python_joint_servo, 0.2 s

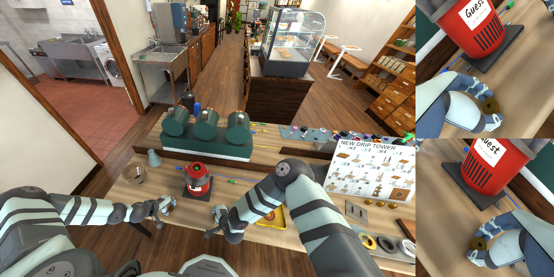R joints 89 -4 33 113 24 58 1, 350 16 816, -4 21 -98, 98 21 0, 20, tips 13 22 105, 20 54 106, 5 55 106, -8 34 55. L joints 73 71 44 119 -11 27 -87, 346 242 815, -5 -20 -98, -98 22 1, 28, tips 12 -19 104, 20 -60 106, 5 -60 106, -8 -34 55. Torso joints 828. Base. Head 10 45. Camera 134 17 1563, 70 12 -71, 17 -98 0
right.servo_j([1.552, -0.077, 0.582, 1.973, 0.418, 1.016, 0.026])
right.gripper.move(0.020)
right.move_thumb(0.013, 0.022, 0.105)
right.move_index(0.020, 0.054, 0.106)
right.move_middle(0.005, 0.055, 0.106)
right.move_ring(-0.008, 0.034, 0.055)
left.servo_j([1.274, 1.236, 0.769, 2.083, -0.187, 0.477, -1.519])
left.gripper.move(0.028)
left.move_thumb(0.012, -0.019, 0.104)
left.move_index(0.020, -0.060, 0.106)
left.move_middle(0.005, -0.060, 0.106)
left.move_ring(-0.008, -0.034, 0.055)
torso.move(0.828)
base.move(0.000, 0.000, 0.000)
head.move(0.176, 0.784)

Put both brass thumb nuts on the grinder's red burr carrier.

right.servo_j([1.549, -0.078, 0.580, 1.970, 0.415, 1.015, 0.025])
right.gripper.move(0.006)
right.move_thumb(0.013, 0.030, 0.103)
right.move_index(0.019, 0.051, 0.105)
right.move_middle(0.005, 0.052, 0.105)
left.servo_j([1.275, 1.237, 0.770, 2.080, -0.186, 0.474, -1.518])
left.gripper.move(0.014)
left.move_thumb(0.012, -0.028, 0.104)
left.move_index(0.020, -0.054, 0.106)
left.move_middle(0.005, -0.054, 0.106)
left.move_ring(-0.009, -0.034, 0.054)
